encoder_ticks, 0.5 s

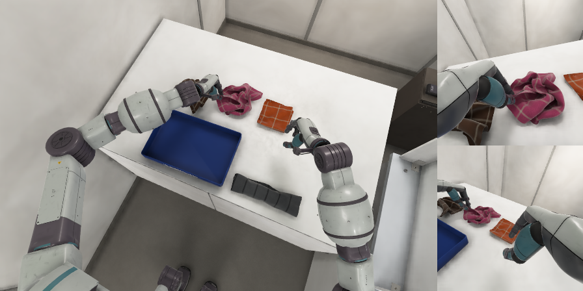R joints 83 39 -43 96 63 -66 31, 843 -123 954, -3 38 -92, 96 26 7, 19, tips 21 31 153, 23 85 155, 9 54 93. L joints 99 45 -76 83 46 -51 71, 949 231 865, 17 -30 -94, -95 -29 -8, 0, tips 21 -50 154, 26 -68 156, 9 -56 78. Torso joints 405. Base. Camera 404 -83 1847, 30 20 -93, 45 -89 -4
2989,2496,1559,3138,2764,1301,2399,19,21,31,153,23,85,155,9,54,93,3173,2555,1186,2996,2574,1473,2860,0,21,-50,154,26,-68,156,9,-56,78,405,0,0,2048

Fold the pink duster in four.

2989,2496,1559,3138,2764,1302,2399,17,21,33,153,23,84,155,9,54,93,3185,2555,1177,2999,2579,1470,2855,0,23,-71,146,28,-47,148,9,-56,78,405,0,0,2048
